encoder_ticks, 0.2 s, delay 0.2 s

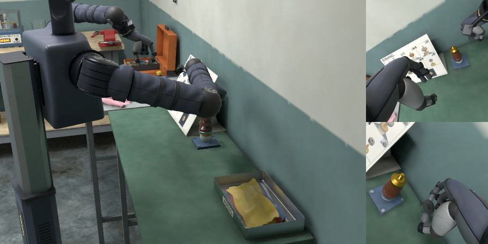R joints 69 22 -77 93 40 -75 59, 602 -17 191, 0 0 -100, 98 19 0, 16, tips 17 25 107, 17 67 108, 6 45 63, -10 42 56, -22 42 51. L joints 117 64 -98 139 75 -80 77, 422 199 363, 0 -5 -100, -100 0 0, 33, tips 16 -22 125, 24 -71 126, 6 -71 126, -10 -40 66, -22 -39 59. Torso joints 818. Base. Camera -378 -1454 843, 47 80 -37, 86 -51 -2
2836,2299,1175,3102,2499,1194,2719,16,17,25,107,17,67,108,6,45,63,-10,42,56,-22,42,51,3379,2781,934,3625,2902,1134,2928,33,16,-22,125,24,-71,126,6,-71,126,-10,-40,66,-22,-39,59,818,0,0,2048

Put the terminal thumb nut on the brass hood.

2861,2170,1163,2957,2497,1213,2708,1,18,31,104,19,60,105,6,46,63,-11,42,56,-22,42,51,3380,2781,935,3625,2904,1134,2927,34,15,-22,125,24,-71,126,6,-71,126,-10,-40,66,-21,-39,59,817,0,0,2048
